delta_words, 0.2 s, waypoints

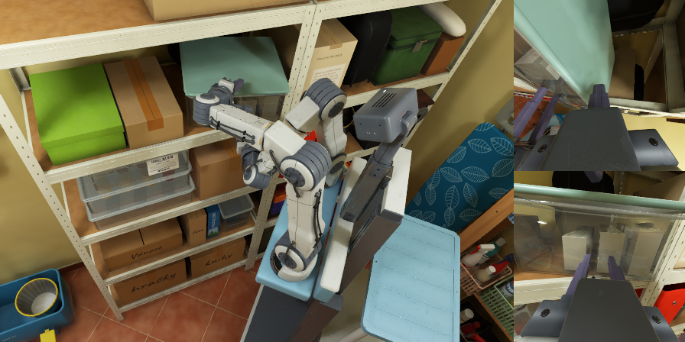R 59 870 893, -19 0 98, 98 0 19, 33. L 36 735 906, 34 33 88, 12 -94 31, 0. Camera 2330, 9 79 61, 99 -12 0

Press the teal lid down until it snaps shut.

R away 1 L left 12 up 3 away 57 tipnear 4 tipleft 1
